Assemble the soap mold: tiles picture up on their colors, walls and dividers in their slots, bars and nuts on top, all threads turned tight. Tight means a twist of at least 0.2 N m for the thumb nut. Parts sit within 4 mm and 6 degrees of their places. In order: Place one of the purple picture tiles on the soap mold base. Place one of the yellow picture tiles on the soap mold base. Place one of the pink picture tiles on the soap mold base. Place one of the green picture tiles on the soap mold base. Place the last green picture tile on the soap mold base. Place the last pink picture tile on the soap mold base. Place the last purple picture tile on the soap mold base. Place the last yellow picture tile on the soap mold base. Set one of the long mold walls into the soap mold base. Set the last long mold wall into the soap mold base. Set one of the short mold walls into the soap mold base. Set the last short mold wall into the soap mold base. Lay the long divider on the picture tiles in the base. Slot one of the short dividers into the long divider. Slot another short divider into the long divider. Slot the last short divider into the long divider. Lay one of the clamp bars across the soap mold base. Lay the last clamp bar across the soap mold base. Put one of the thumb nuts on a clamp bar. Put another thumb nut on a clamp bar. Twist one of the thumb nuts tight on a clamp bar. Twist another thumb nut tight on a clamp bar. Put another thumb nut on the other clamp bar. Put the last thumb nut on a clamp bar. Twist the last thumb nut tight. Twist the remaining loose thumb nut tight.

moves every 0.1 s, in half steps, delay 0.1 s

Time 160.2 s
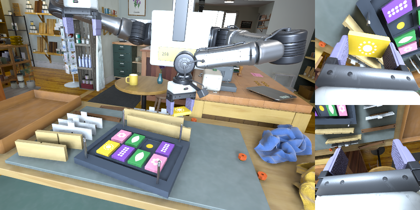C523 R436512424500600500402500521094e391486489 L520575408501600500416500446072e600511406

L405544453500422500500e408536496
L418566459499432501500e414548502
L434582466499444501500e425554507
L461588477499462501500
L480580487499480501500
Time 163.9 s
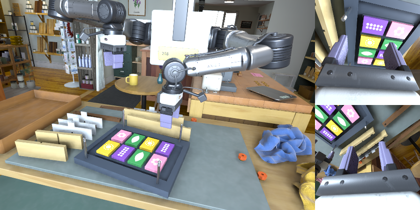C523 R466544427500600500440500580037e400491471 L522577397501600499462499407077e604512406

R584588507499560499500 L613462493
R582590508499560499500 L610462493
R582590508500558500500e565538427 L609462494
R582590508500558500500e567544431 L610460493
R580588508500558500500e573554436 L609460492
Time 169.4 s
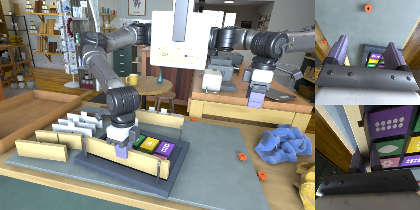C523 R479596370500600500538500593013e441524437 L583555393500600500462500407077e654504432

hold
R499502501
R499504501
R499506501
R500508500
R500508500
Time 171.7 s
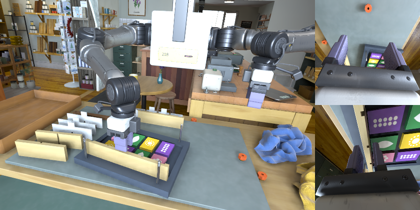C523 R480587372500600499526501596023e437519438 L583555393500600500462500407077e655504432

R513496548500434500500
R515500560500422500500
R517502570501418501500
R520502576503418500500e467488518
R521502580501418499500e472486515
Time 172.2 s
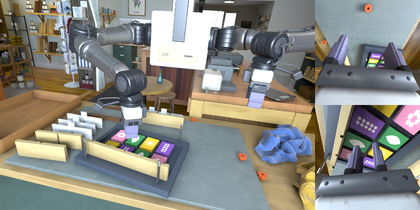C523 R484587389500600500456500590023e428516442 L583556393500600500462500407077e655504432

R521502580500418500500
R521502580500418500500
R521504580503418500500
R521502580503418500500
R521502577500418500500
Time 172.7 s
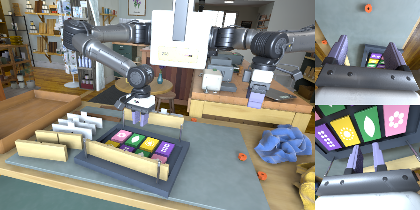C523 R490588411500600500405500532023e422514446 L583556393500600500462500407077e655504432

R520502578500418500500e494486503
R520502578500416500500
R520500578500418500500
R521502580503418500500
R523502578503418500500
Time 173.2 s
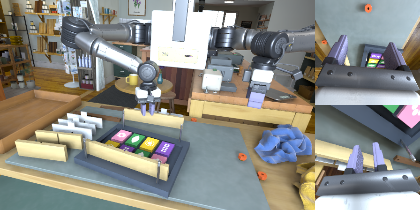C523 R496588433500600500411500454023e421512446 L583555393500600500462500407077e655504432

R520502576500418500500
R518502569500418500500e521488486
R515502557500422500500
R513506542500436500500
R508514529500454500500
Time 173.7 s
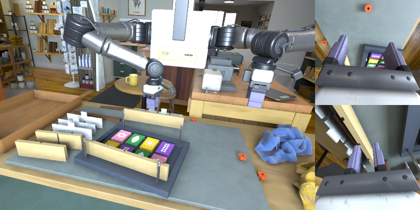C523 R500589450500600500464500407023e426510443 L583556393500600500462500407077e654503432

R503522517501474501500
R500526506
R501518501501498499500
hold
hold
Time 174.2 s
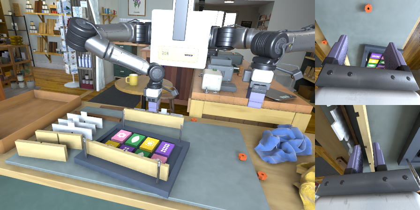C523 R501594452500600500476500403023e427513442 L583555393500600500462500407077e654503432

hold
R499520499499502501500
R497540500
R500546500
R500538500500500500484
R500524500
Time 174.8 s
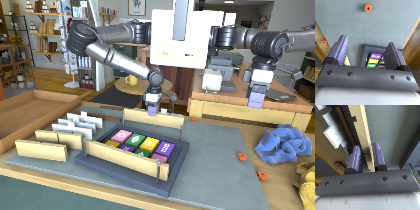C523 R501602452500600500475500403023e429520442 L583555393500600500462500407077e654503432

R500510500
hold
hold
hold
R500500500
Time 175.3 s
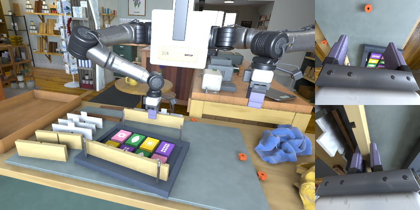C523 R501604452500600500475500403013e429521442 L583555393500600500462500407077e654503432

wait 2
R500484500
R500462500500504500500
R498436496500520500500
R498416493500534500500
R498408493500544500500
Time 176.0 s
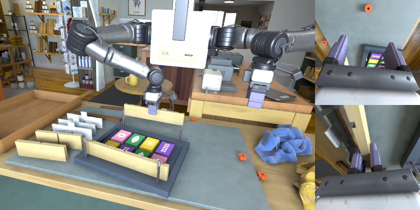C523 R501593452500600500465500406013e426513443 L583555393500600500462500407077e654503432

R500414492500552500500e485444510
R500436489500554500500e489458509
R498460485500554500500e489480509
R498480479500554500500e492492506
R499490477500552500500e494498503
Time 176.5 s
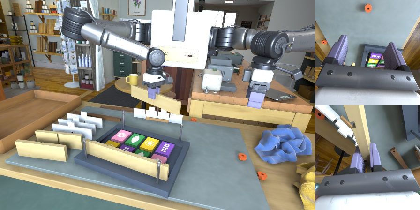C523 R500576449500600500425500434013e423504446 L583556393500600500462500407077e655504432

R498492476500552500500e494500503
R498494473500554500500e494502503
R496494472500554500500e497500503
R496492469500552500500e497500503
R496490466500552500500e494498503
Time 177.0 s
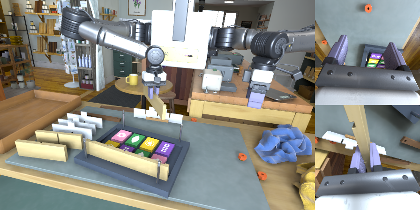C523 R500574442500600500402500480013e422504446 L583556393500600500462500407077e655504432

R496490466500554500500e499494501
R497490465499554499500
R497490465499552499500
R496490466500552500500
R496490466500554500500
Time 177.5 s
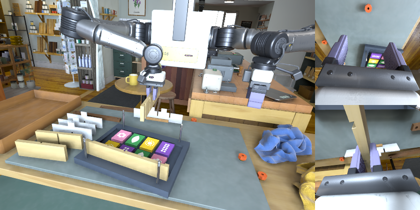C523 R498571432500600500405500531013e421503447 L583556393500600500462500407077e654503432

R497490465500554500500
R496490466500552500500
R496490466499552501500
R496490466499554501500e506492497
R497490468500554500500e506492497
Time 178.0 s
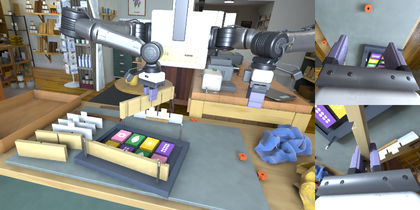C523 R497569422500600500432500574013e422503446 L583555393500600500462500407077e654503432

R497492470500554500500e506494497
R496494475500552500500e504492498
R498494479500552500500
R499492480500554500500
R498494482500554500500
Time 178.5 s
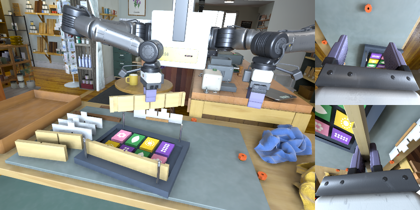C523 R497567415500600500478500598013e424501445 L583555393500600500462500407077e655504432

R498500485500552500500
R498510487500552500500
R500532492500550500500
R500556494499546501500
R500572497499530501500
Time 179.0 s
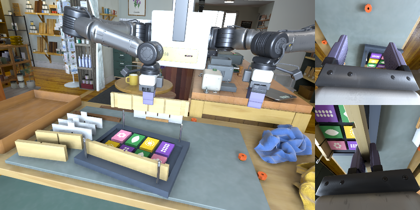C523 R496572412500600500527500596013e425506444 L583555393500600500462500407077e655504432

R500578500499514499500
R500578500e507540495
R500576500
R500558500500500500500
R500536500
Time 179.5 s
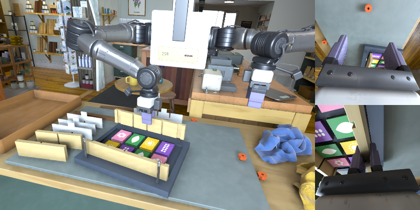C523 R496593412500600500537500593013e427517443 L583555393500600500462500407077e654504432

R499516499
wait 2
R500498500
hold
R500502500
R500504500
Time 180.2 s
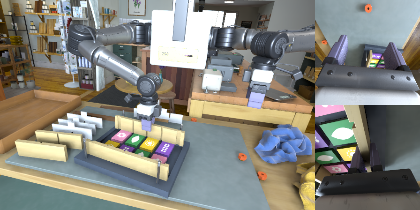C523 R496596411500600500538500593013e427519443 L583555393500600500462500407077e654504432

R500506500
R500506500
R500508500
R500508500
R500508500
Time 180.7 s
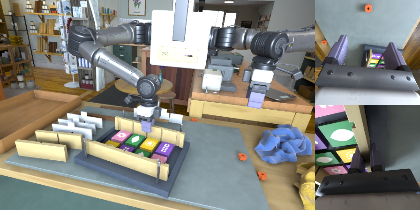C523 R496598411500600500538500593013e428520442 L583555393500600500462500407077e655504432

R500506500500500500510
R500504500
hold
hold
hold
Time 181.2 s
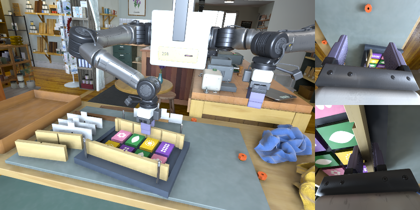C523 R496599412500600500538500593023e428521442 L583555393500600500462500407077e654504432

hold
R500482500
R500462500
R494446497
R484442494500498500500
R463460487500496500500
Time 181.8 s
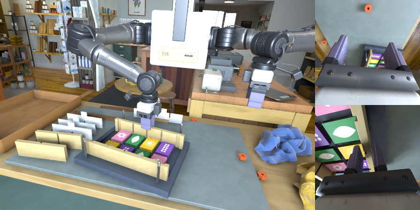C523 R495590411500600500538500593023e425514444 L583555393500600500462500407077e655504432

R437484480500494500500
R411496472500494500500e452488532
R395498463500492500500
R388498462500490500500
R387500463500490500500
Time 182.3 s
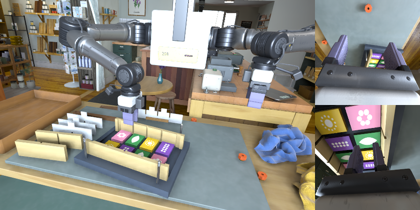C523 R474586404500600500531500595023e412512453 L583555393500600500462500407077e655504432

R390500463500490500500
R388500462499490501500
R388500462499490501500
R390500463501490501500
R390500463501490501500e490502510
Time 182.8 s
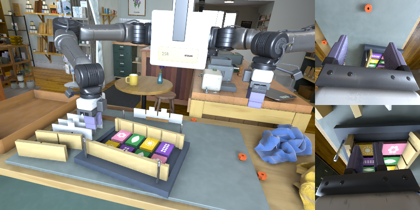C523 R443586393500600500522500598023e404513461 L583555393500600500462500407077e655504432

R388498462500492500500e495504506
R391498462497492500500e499506501
R398502466499490501500
R420516472499492501500
R443530480500494500500
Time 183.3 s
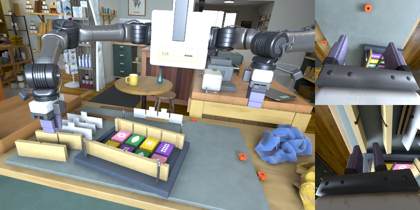C523 R413587384500600500514500599023e405516461 L583555393500600500462500407077e654504432

R468534490
R488532495
R499520499
hold
hold
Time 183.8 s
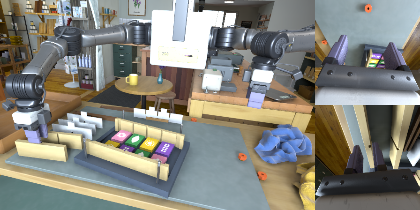C523 R407594382500600500512500599023e407521459 L583555393500600500462500407077e654504432

hold
R500522500
R500542500499500501500
R503548503
R503538500500500500484
